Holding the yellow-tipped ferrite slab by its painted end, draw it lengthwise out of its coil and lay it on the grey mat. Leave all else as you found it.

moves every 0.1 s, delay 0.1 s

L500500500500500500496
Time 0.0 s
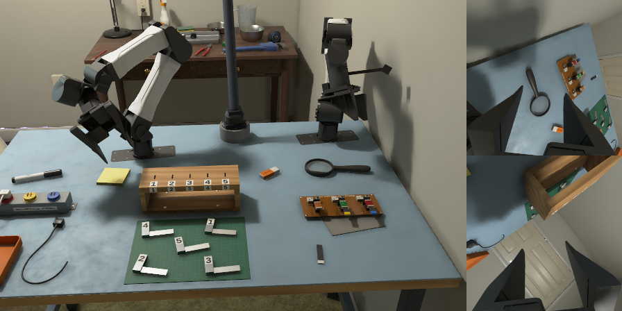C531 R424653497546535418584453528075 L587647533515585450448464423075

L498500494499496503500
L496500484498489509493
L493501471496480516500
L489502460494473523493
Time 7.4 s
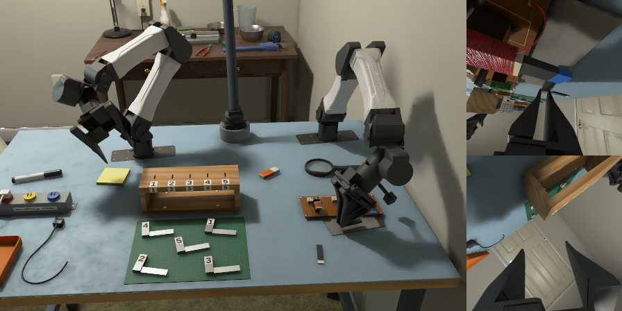C531 R424653497546535418584453528075 L560680461434572479532502405012

hold
hold
L499503501501500502500
L499506502501500503500
L499507502501500503500
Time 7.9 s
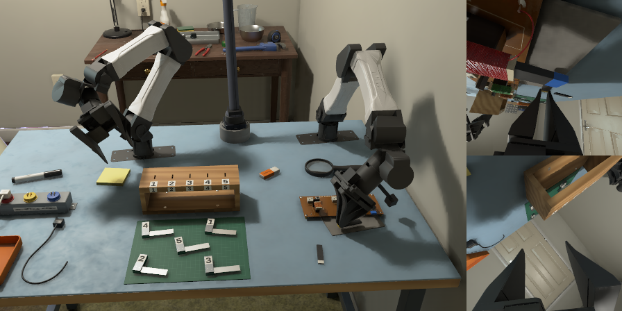C531 R424653497546535418584453528075 L560680462433572481529502404012

L499507502
L499505501
L499504500
hold
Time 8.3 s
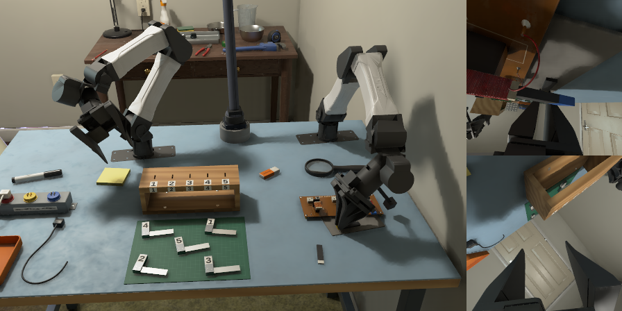C531 R424653497546535418584453528075 L560683463431570482529504404012

hold
L501503499500500500511
hold
hold
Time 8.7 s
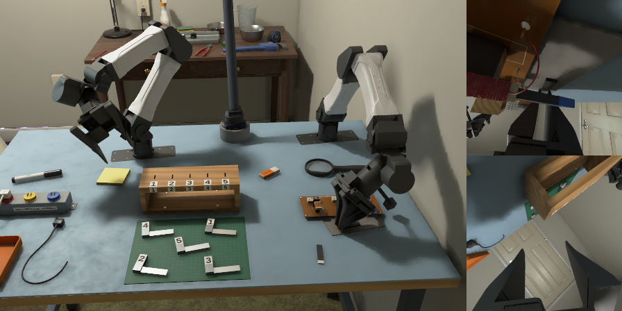C531 R424653497546535418584453528075 L560683462430569482529504404023

hold
L501499501500499499503
L501491501500496500500
L502480502500491500505
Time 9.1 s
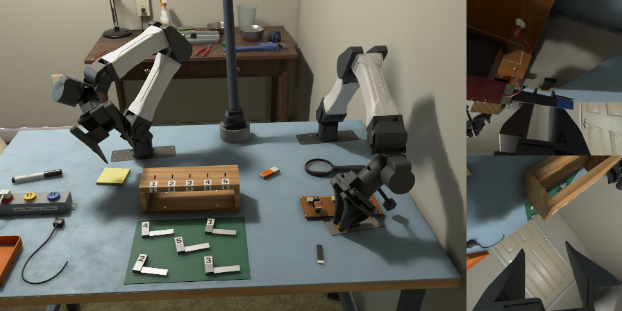C531 R424653497546535418584453528075 L559682462430569482529504404026

L502469502500488500500
L504464505500486500505
L504462510499485501500
L503465514499486501500
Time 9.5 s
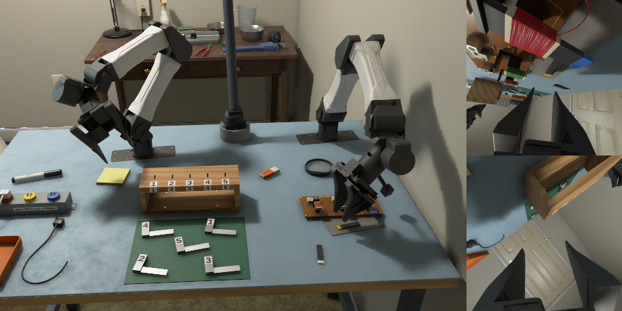C531 R424653497546535418584453528075 L560673463433569473541505409036

L503470516499487501500
L502479514500490500500
hold
hold
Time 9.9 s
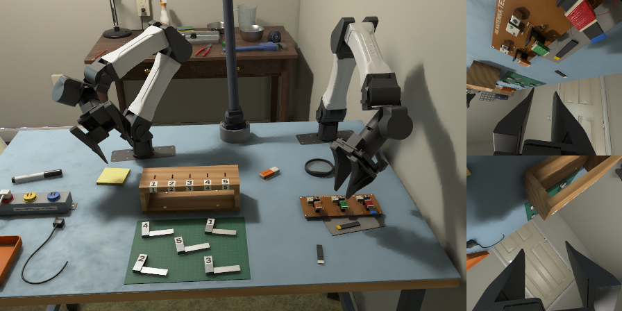C531 R424653497546535418584453528075 L561662469437567462555504417036

L501499500
hold
hold
hold
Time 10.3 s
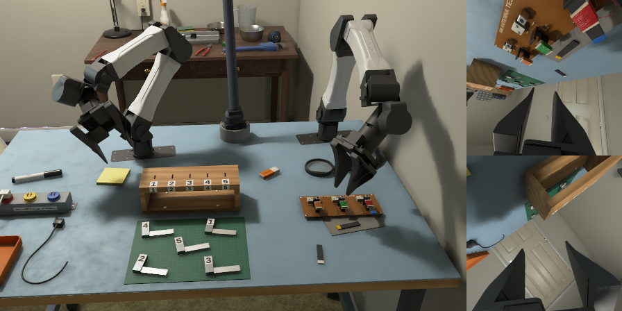C531 R424653497546535418584453528075 L561661469437567461556505418036

hold
hold
hold
hold
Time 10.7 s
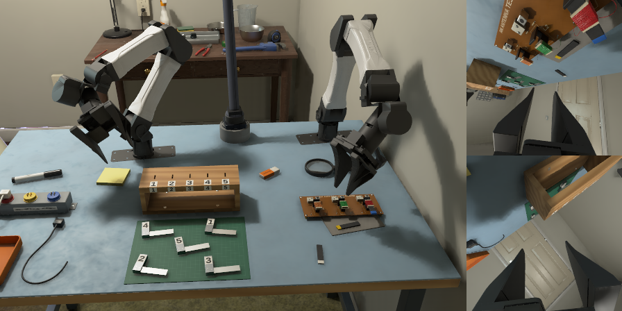C531 R424653497546535418584453528075 L561661469437567461556505418036

done
